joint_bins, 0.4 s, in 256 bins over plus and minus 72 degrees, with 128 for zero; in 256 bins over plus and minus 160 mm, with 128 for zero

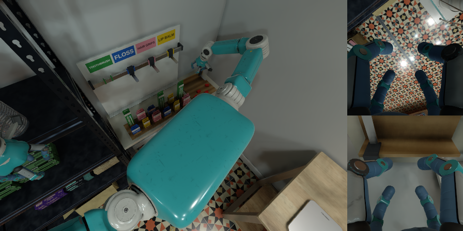R joints 38 100 -65 96 94 -44 -24, 400 -607 148, 29 -5 -96, 81 54 22, 48, tips 0 -31 123, 31 0 123, 0 31 123, -31 0 123. L joints 109 95 -63 114 -51 115 -37, 294 359 516, 1 0 -100, 0 -100 0, 48, tips 0 31 123, 30 0 124, 0 -30 124, -30 0 124. Torso joints 576. Base. Camera -63 188 976, 33 -39 -86, -74 -67 1

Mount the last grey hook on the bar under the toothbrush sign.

127 116 122 97 146 133 98 97 128 128 128 128 128 128 128 128 128 128 128 128 128 128 128 128 128 128 128 97 128 128 128 128 128 128 128 128 128 128 128 128 128 128 128 128
